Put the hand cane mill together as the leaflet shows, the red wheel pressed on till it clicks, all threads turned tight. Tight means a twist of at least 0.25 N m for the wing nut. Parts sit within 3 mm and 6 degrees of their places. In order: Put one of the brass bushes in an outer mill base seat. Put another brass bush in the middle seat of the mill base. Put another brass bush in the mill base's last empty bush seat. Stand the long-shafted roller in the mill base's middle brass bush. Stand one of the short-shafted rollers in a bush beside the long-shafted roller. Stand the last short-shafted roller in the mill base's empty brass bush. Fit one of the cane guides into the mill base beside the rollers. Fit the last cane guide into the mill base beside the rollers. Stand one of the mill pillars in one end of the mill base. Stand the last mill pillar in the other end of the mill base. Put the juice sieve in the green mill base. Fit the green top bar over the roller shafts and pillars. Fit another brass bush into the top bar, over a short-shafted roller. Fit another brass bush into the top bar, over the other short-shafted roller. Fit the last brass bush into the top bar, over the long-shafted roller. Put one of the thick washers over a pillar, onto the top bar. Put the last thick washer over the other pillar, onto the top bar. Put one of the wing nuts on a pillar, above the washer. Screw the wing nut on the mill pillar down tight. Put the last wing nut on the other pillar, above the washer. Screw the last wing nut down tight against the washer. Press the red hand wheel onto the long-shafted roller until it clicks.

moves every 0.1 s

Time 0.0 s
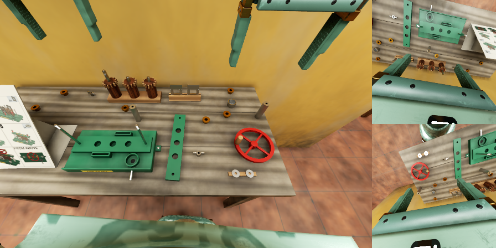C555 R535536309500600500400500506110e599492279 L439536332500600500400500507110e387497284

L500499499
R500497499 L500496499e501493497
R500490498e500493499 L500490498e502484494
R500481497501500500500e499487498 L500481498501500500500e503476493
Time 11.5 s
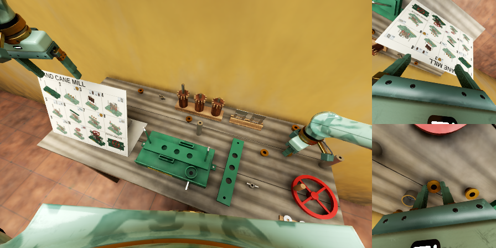C555 R612648318500600500410500457031e628555259 L400572350501599515400500506110e370522275

R480473506e501488505
R464472511
R453477515
R449485516
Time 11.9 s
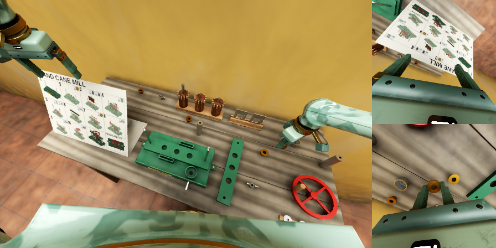C555 R598637323500600500410500457031e627552264 L400572350501599515400500506110e370522275

R447489515500500500500
R446491512
R445492508
R444492504
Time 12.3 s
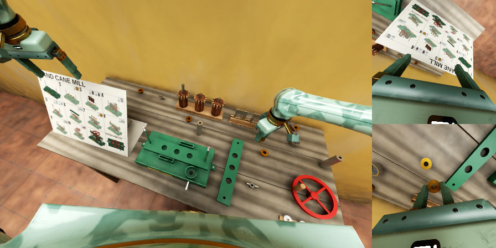C555 R575633328500600500410500457031e619554277 L400572350501599515400500506110e370522275

R444492500
R444492496
R445492492
R445492489501500500500
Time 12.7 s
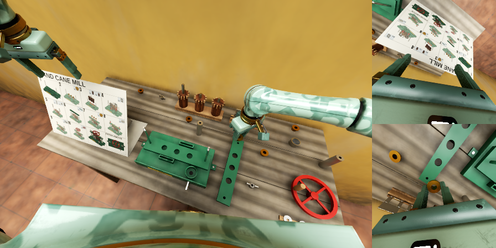C555 R551630327500600499410500457031e607556288 L400572350501599515400500506110e370522275

R445493487e468498524
R446493484
R447493482
R448495481
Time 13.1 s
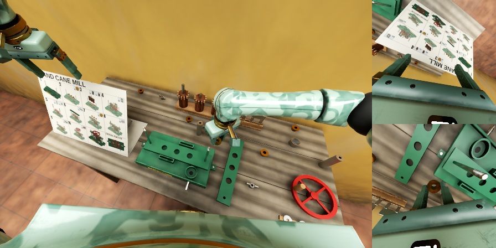C555 R530628322501600500410501457031e593555298 L400572350501599515400500506110e370522275

R447498481
R449503481500500501500
R460512484
R472519489
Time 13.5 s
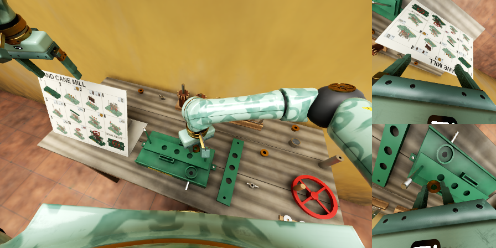C555 R506629313501600500410500457031e575558304 L400572350501599515400500506110e370522275

R486518494
R496513497
R501508499
R501504500
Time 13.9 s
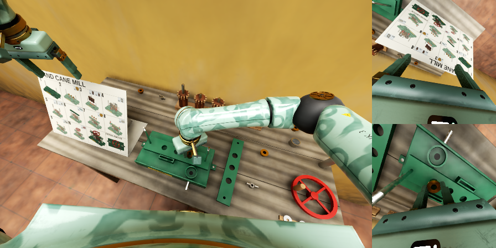C555 R502636312500600500410500457031e571562303 L400572350501599515400500506110e370522275

hold
hold
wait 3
R500503501
R500506502499500500500
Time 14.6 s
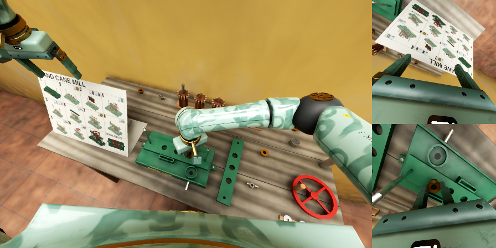C555 R502637312500600500410500457031e571563303 L400572350501599515400500506110e370522275

R500507501
R500507500
R500508500
R500508500
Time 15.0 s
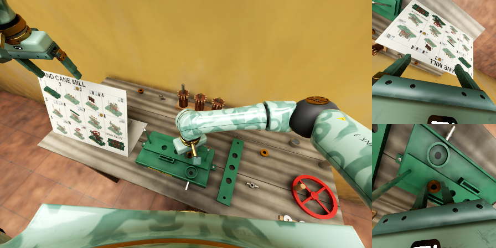C555 R502640312500600499410499457031e570565302 L400572350501599515400500506110e370522275

R500507499
R500506499
R500504500
hold
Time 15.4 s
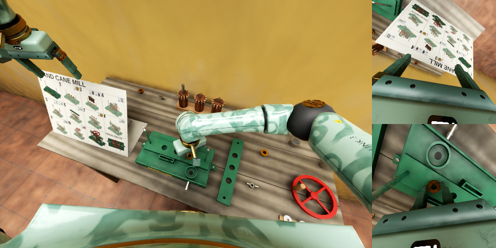C555 R502643313500600499410499457031e570567301 L400572350501599515400500506110e370522275

hold
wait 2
R500501499
R500500499500500500515
hold
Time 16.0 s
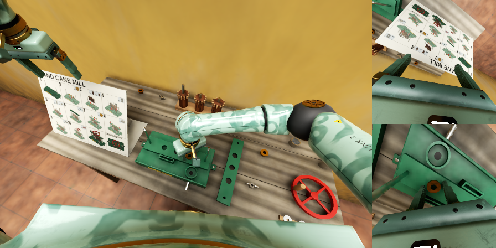C555 R502643312500600499410499457046e570567301 L400572350501599515400500506110e370522275

hold
hold
R500498500
R500491501
R500482505501501500500
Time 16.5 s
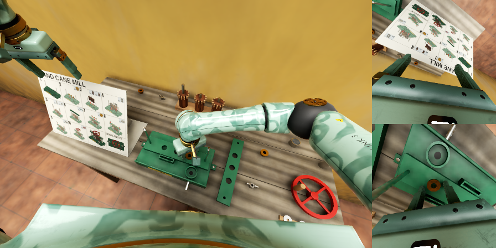C555 R502640313500600499410500457046e570566302 L400572350501599515400500506110e370522275

R500475520504503501500
R500472535506504502506
R500476545508506502500
R500482550510507503500
